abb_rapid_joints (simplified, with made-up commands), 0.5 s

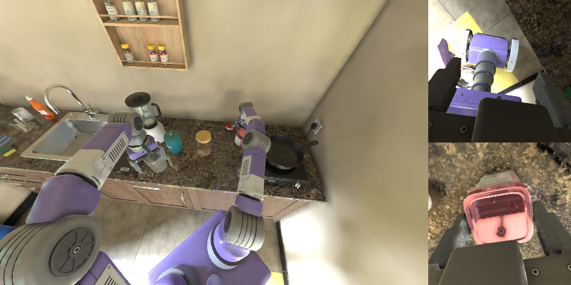R joints 52 55 21 38 142 -72 -124, 444 -643 127, 0 -11 -99, -100 2 0, 81. L joints -39 32 -4 80 -14 80 39, 428 -38 360, 0 0 -100, 0 -100 0, 94. Torso joints 351. Camera 29 -47 875, 49 -39 -78, -63 -78 0
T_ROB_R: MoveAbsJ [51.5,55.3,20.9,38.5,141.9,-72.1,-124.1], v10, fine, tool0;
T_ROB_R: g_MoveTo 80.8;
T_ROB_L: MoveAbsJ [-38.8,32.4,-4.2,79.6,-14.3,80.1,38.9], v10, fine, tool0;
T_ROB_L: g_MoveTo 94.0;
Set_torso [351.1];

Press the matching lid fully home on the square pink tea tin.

T_ROB_R: MoveAbsJ [51.7,55.8,20.9,38.8,141.7,-71.4,-123.9], v20, fine, tool0;
T_ROB_R: g_MoveTo 91.8;
